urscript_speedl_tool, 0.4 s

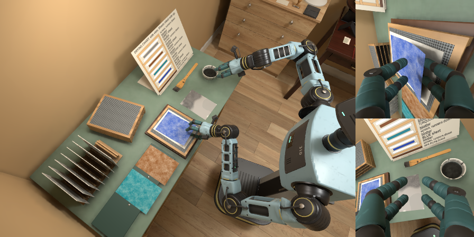R 247 802 681, -61 74 28, 66 28 70, 24, tips 18 -20 131, 19 20 131, -19 20 131, -19 -20 131. L 109 964 428, -69 64 33, 58 76 -28, 24, tips 19 21 131, 19 -20 131, -19 -20 131, -19 20 131. Base. Camera 1853, 3 89 45, 100 -4 0

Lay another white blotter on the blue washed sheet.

speedl(in_tool([0.000, 0.000, 0.000, 0.00, 0.00, 0.00]), a=5) # right
rq_move(200) # right
set_thumb([0.000, 0.000, 0.000]) # right
set_index([0.000, 0.000, 0.000]) # right
set_middle([0.000, 0.000, 0.000]) # right
set_ring([0.000, 0.000, 0.000]) # right
speedl(in_tool([-0.006, -0.027, -0.102, -0.05, 0.00, 0.01]), a=5) # left
rq_move(195) # left
set_thumb([0.000, 0.000, 0.000]) # left
set_index([0.000, 0.000, 0.000]) # left
set_middle([0.000, 0.000, 0.000]) # left
set_ring([0.000, 0.000, 0.000]) # left
set_base([0.000, 0.000, 0.000])
